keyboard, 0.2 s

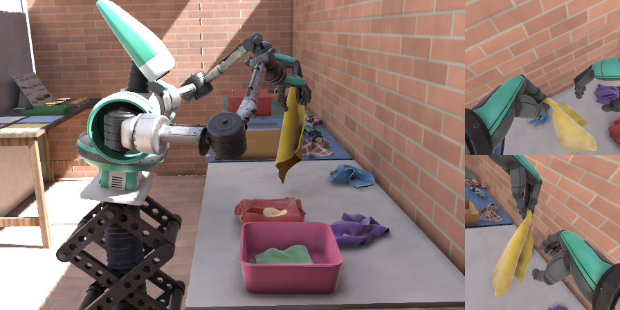R 197 248 1530, 16 93 32, 81 -31 50, 46, tips 15 17 124, 21 77 125, 4 77 126, -12 77 122, -28 80 109. L 214 200 1645, 21 92 -32, -97 24 4, 0, tips 16 -41 125, 22 -52 126, 3 -48 124, -12 -47 122, -28 -49 110. Base. Camera 600, -1 27 96, 100 2 0

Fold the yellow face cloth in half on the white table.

R> a1 r1 s1 i1 x1 L> d1 w1 q1
